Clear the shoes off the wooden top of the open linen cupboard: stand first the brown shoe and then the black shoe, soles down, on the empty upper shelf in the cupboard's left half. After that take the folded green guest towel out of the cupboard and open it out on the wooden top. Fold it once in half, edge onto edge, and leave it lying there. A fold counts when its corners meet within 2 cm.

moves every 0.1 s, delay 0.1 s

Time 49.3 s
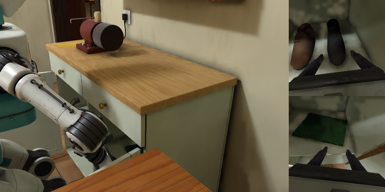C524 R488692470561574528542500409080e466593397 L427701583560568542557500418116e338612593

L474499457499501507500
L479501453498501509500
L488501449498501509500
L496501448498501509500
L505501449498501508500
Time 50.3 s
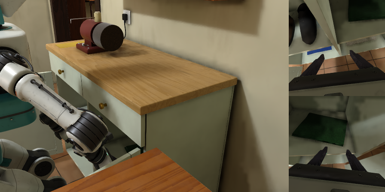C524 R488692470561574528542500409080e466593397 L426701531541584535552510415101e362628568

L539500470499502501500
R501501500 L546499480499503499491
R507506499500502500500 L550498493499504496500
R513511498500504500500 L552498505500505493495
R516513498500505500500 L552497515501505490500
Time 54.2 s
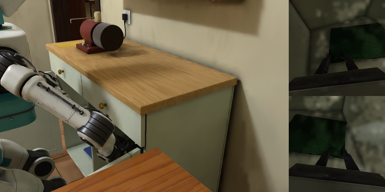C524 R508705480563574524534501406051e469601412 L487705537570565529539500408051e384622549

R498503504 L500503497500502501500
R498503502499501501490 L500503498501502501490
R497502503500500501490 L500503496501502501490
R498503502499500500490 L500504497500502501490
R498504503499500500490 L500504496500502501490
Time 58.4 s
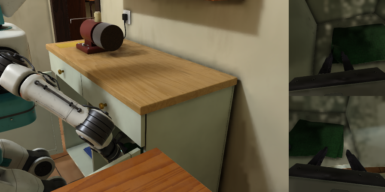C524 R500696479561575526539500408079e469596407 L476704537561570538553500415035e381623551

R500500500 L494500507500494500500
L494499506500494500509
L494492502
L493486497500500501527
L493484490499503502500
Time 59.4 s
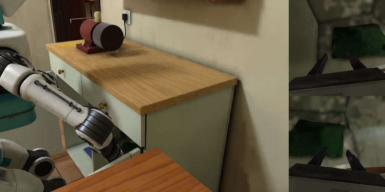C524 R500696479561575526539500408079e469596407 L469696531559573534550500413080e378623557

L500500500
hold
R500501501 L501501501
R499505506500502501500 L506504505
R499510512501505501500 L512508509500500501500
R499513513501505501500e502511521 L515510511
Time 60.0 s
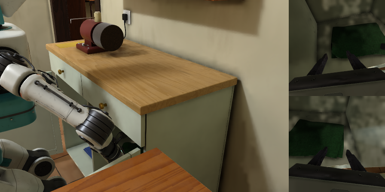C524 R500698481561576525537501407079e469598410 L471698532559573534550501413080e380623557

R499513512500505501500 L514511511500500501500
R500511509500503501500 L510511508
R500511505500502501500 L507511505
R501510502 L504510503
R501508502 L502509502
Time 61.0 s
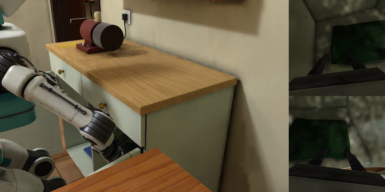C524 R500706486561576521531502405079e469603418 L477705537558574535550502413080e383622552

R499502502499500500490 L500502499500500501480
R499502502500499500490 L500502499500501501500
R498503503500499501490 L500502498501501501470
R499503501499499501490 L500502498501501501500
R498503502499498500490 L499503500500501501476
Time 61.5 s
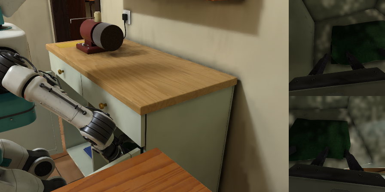C524 R500706488561576523532503405060e469603418 L478705536558574534549502413053e383622551

R499503500499498500490 L499502501
R498503500499499500490 L499502501501501501490
R499503500499499500490
R498503500498498501490 L499502501501501501490
R498503500498499501490
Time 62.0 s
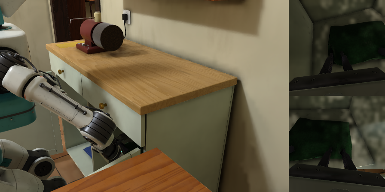C524 R499706490560576525534503406040e469603419 L478705535559574532547501412023e383622552

R498503500499499500490 L499502500500501501490
R499504499499499500490 L499502500500501501490
R499504500499499501490 L500502499500501500493
R500504499499499500490 L500503499500501500493
R500504499499499500490 L500503499500502501500
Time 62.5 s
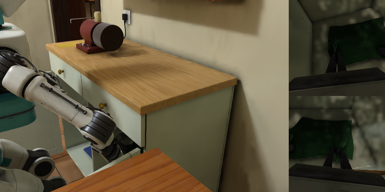C524 R498705491559576526537503407015e469603419 L478705535560574531545501411006e383622552

R500504499498499500493 L499502499
R500503499498499500493 L499502499
L499503500500501501500
R500504497499499501500 L499503499500502501500
hold
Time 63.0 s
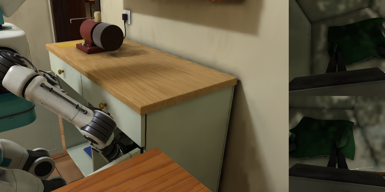C524 R498705492559576527539502408007e469603419 L479705534560574530543502410006e383622553

R500503497499499500500 L499501500500501500500
R499498497499498500500 L498496499
R498492497 L497491498500501501500
R497487497499499500500 L497486497500502501500
R497485498 L498485498500502500490
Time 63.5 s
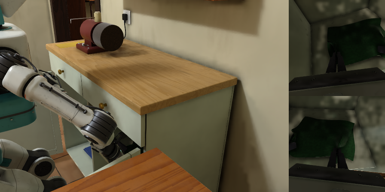C524 R497703491558576528542502409006e470601417 L478702533561574528541502409006e382621556

R498486499500499500500 L498487498
R499490499500498500500 L498490498500501500500
R499495499 L499494500
hold
hold
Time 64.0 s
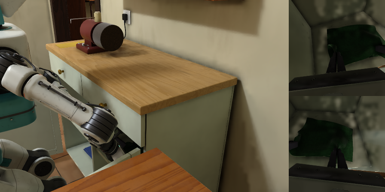C524 R496698491557577530544502410006e471598414 L477697532561574527539501408004e381620559

hold
hold
R501500499
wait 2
R505493498502498494500 L504494500504501495500
R506486497503495488500 L506487498508501489500
R495484495504493486500 L493485494509501487500
R483485495504493487500 L476487491509502487500
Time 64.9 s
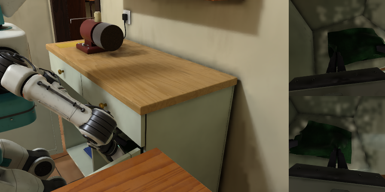C524 R497694490564569535549500413006e469599410 L478693532569565531538504408004e380622558

R473489495501491491500 L464490489506503492500e481508513
R467494496497489497500 L458495488503505498500
R467500497495488502500e501493494 L459501491499507504500
R469504498493488505500 L462506492496508508500
R471506498492489507500 L465507492495509511500
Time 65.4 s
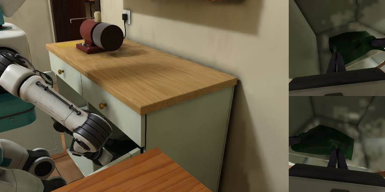C524 R481690488560565547565495424006e468597406 L459690526575560527530505405005e369624568

R471506498492489508500 L466507492494509512500
R470503498491489508500 L466503494494509512500
R469497498492489507500 L465498495494510512500
R468491498492488507500 L464492497495509513500
R467486498493487507500 L465487499496509513500
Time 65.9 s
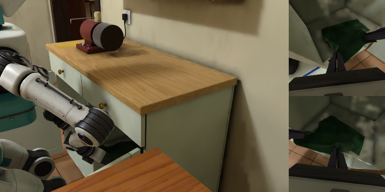C524 R464691487540579546580495440006e470592405 L440691522564577508513499401005e362618582

R467483499493487507500e503486495 L468483501498508513500
R468480499493487506500e503487495 L470480501499508512500
R470480499494487506500 L473481502500506511500
R474483500495489505500 L478485504502505509500
R484491499497493503500 L488491504502503506500
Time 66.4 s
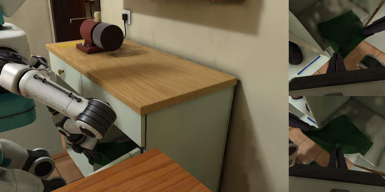C524 R447680487519588544592499462006e472585404 L423681522547588498501497400005e361608591

hold
hold
hold
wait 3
R501498499 L500499500
R501494499e500494501 L500495500e502493500
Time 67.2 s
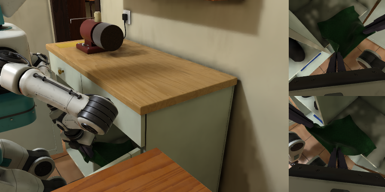C524 R444679487515589543594500466006e472584404 L421679523543590498499498400005e361607592

R501489499e500488501 L501489500e502486500
R501485499e500483501 L501484500e501482499
R501481499e500480501 L500480500e501480500
R500476499e501478500 L500476500e501478501
R500475499e500477499 L500476501e501478501
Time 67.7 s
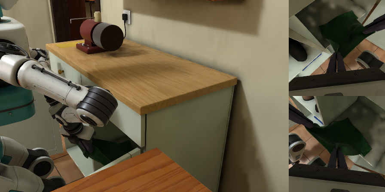C524 R444670487516589543594500466006e472574404 L421670522543590498499498400005e362597592

R501477499e500478499 L501477501e501478500
R501479500e500479500 L501479500e501479500
R501480500e500479501 L501480500e501480500
R500482499e500480501 L501482501e500481500
R500481499e500480500 L501481501e500480500
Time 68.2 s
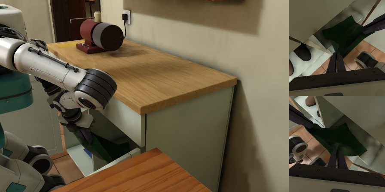C524 R444658487516589543594500466006e472562403 L421658523543590498499498400005e362585592

R500479499e500479500 L501479500e501479500
R501480499e500480501 L501480500e501480500
R501483499e500481501 L501482500e500481500
R500480499e500480500 L501480501e500480500
R500480499e500480500 L501480501e500480500
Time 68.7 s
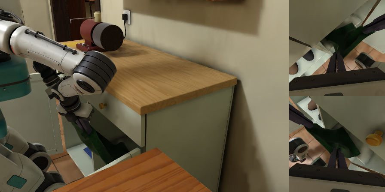C524 R444647487516589543594500466006e472551403 L421647522543590498499498400005e362574592

R501481499e500480501 L501481501e501480500
R500481500e500481501 L501482500e501480500
R500480500e500480501 L501481500e501480500
R500481499e500480501 L500481500e500480500
R500481499e500480500 L500480501e500480500
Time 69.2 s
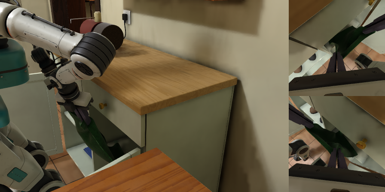C524 R444635487516589543594500466006e472540403 L421636523543590498499498400005e362562592

R501481499e500480500 L501481501e500480500
R501482499e500480501 L501482501e500481499
R501485499e500482502 L501485500e500482498
R500490500e500488502 L501490500e500487499
R500495500e500494501 Le500494499
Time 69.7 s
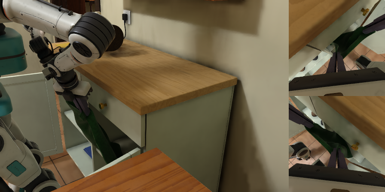C524 R444626487516589543594500466006e472530404 L421626523543590498499498400005e362553592

R501499499
R501500499
hold
hold
hold
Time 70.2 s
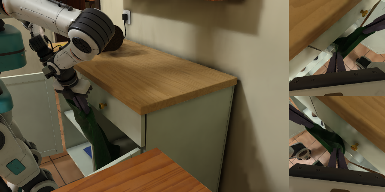C524 R444625487515589543594500466006e472530404 L421626523543590498499498400005e362552592

hold
hold
hold
hold
hold
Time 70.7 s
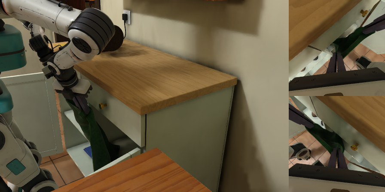C524 R444625487515589543594500466006e472530404 L421626523543590498499498400005e362552592

hold
hold
hold
hold
hold
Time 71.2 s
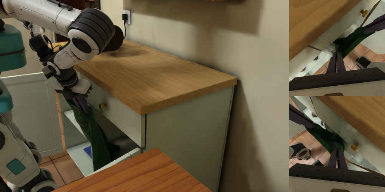C524 R444625487515589543594500466006e472530404 L421626523543590498499498400005e362552592

hold
hold
hold
hold
hold
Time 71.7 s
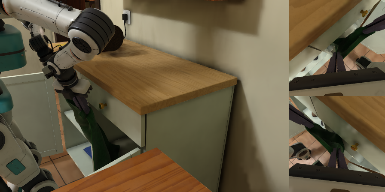C524 R444625487515589543594500466006e472530404 L421626523543590498499498400005e362552592

hold
hold
hold
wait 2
R502492500494501503500 L500490500500501502500
R502483500487502506500 L500480499500502504500
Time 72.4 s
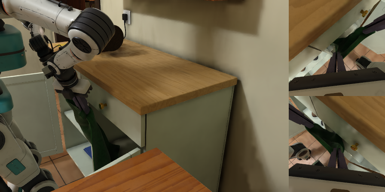C524 R444624487514590540594501465006e473529405 L421624522542591497498498400005e362551592

R502479500485501508500 L501478500500502505500
R502478499485501508500 L501478499500502505500
R503474498484501508500 L500474498500503505500
R502468498484501508500 L499469499500503505500
R501460497486500508500 L499461498501503506500
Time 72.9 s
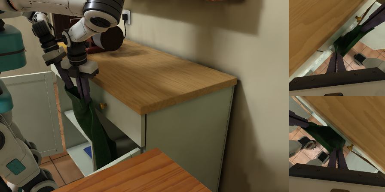C524 R445610487500599513592505462006e479514418 L421610522534594495494497400005e368543594

R500454497488499508500 L500455497501504507500
R500452497492498507500 L500453497501504506500
R500452497495497506500 L500453498501504505500
R500452496498496505500e495477486 L500453497501504504500
R501452496501496504500e492478484 L501453496501504503500
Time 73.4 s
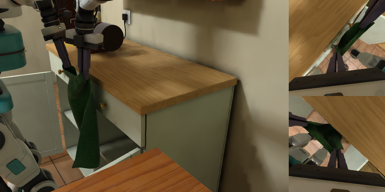C524 R445584485488599501593511465006e478500416 L421584520524597494488497401004e378528594

R503452495503496503500 L502453495501504501500
R504452493504496502500 L503453494501503500500
R506452491505496501500 L505454493501503500500
R507453490506497500500 L506454491500503499500
R508454489507498499500 L508455489499503498500
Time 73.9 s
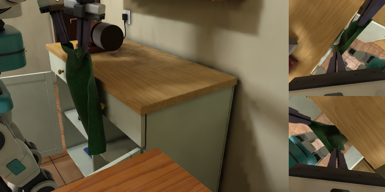C524 R448558482485598510594517472006e472494401 L423558516524597493481497402004e386512590

R509454488508498497500e483495471 L509456488499503497500
R511455487508499496500 L511456487499502497500e506462490
R512455486508501495500 L513456487499502497500e504460489
R516456487507503494500 L516456487499501496500
R521458489507504493500 L521459489498501495500
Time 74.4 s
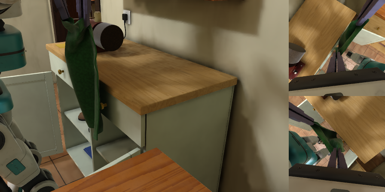C524 R454533475493596525595514474006e463494387 L430533509530595490477497403004e390494584

R530466494506505493500 L531466494498500494500
R539476499505507492500 L540476499499499494500
R544494506504508492500 L545493506500498495500
R544510512503508493490 L546509513500497495500
R541519517502507494500 L544520518500497495500
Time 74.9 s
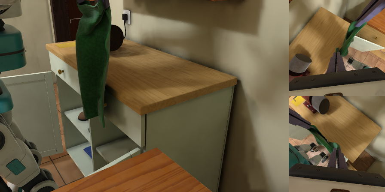C524 R475525476509593534593505463006e462495386 L450524510538592489479497402004e393492579

R539524518502507494500e504501504 L541526520500496496500
R537527519503507494500 L538528520501496496500
R535528519504506495500 L537529520501496495500
R534530519504506495500 L536531520501495495500
R533531519503505495500 L535533521500495495500
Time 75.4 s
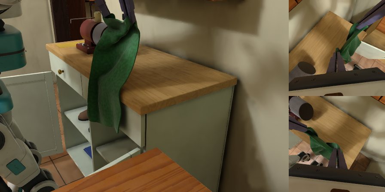C524 R495540486521590537588499452005e466497390 L470539520545589493486500401004e394502580

R531533519504505496500 L533534520500495495500
R530534520505505496500 L532535521501495495500
R529534519505505496500 L531536520501495495500e501518501
R528534520505504496500 L530536521501494494500
R528534520505504496500 L530536522501494494500
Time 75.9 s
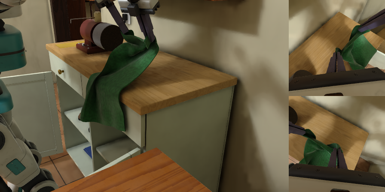C524 R511558497530586542583498445005e471501396 L487557531552585498495501400004e395512581

R529534521505505496500e510506518 L530535522500494494500
R530532522506505496500 L532534522500494493500
R531530523507504496500 L533532523501494492500
R532529523507504495500 L534530524501494492500
R533527523507505495500 L535528525501494492500
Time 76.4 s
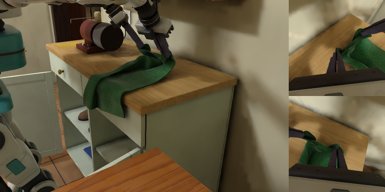C524 R528575508539579547579498438005e476507408 L504574543562579504505501400004e396523577

R534524525508505495500 L535527526501493491500
R534522525508505494500 L535525525501493491500
R530519522507504495500 L531521522501494492500
R523516518506503496500 L524517518501496493500
R512509510 L513511511501498495500
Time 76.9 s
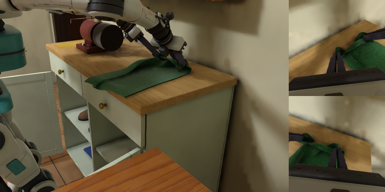C524 R545586520549569553574500433005e480516421 L520586555571569511516500401004e401530567

R504504504501501499500
L501502501501499500500
hold
L500501501
hold
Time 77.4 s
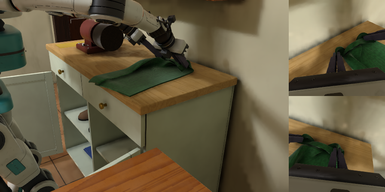C524 R546587521550568553573500432005e480517422 L522587556572568513517500401004e401531566

hold
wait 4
R501503499500500500510 L500502502500500500510
R503504498500500500519 L499503504500500500522
R504504497 L499503505
R504504496500501500526 L498503505500500500532
